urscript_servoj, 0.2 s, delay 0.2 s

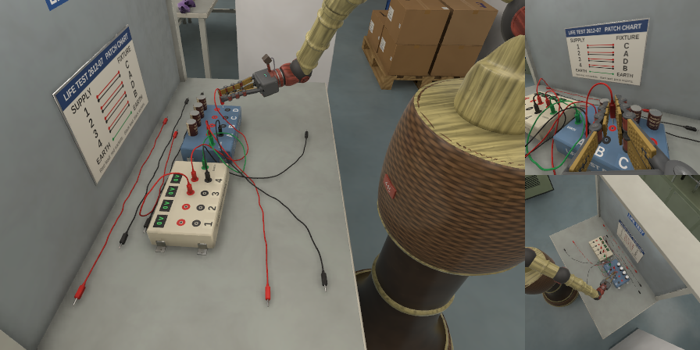R joints 62 57 55 40 97 74 26, 583 -488 168, 96 23 -18, 24 -97 5, 11. Torso joints 407. Base. Camera 553 519 730, -7 -73 -68, -100 9 0
servoj([1.0903, 0.9867, 0.9517, 0.6938, 1.6979, 1.2920, 0.4584])
rq_move(234)
set_torso([0.407])
set_base([0.000, 0.000, 0.0000])

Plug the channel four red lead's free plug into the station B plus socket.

servoj([1.0330, 1.1789, 0.8933, 0.5880, 1.8554, 1.3451, 0.4550])
rq_move(255)
